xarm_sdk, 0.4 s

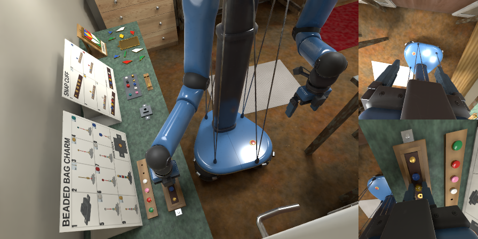R 393 -452 34, 0 0 -100, 7 -100 0, 22. L 293 115 142, 0 0 -100, 0 -100 0, 94. Base. Camera 668 -386 817, -57 4 -82, 22 97 -11
right.set_servo_cartesian([393.1, -451.9, 33.6, 180.0, 0.2, 3.8])
right.set_gripper_position(197)
left.set_servo_cartesian([293.1, 115.0, 142.5, -180.0, 0.1, 0.0])
left.set_gripper_position(850)
base.move(0.0, 0.0, 0.0)

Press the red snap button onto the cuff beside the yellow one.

right.set_servo_cartesian([393.4, -451.3, 34.3, 180.0, 0.2, 3.9])
right.set_gripper_position(301)
left.set_servo_cartesian([292.7, 115.4, 142.9, -180.0, 0.0, 0.0])
base.move(0.1, 0.0, 0.0)
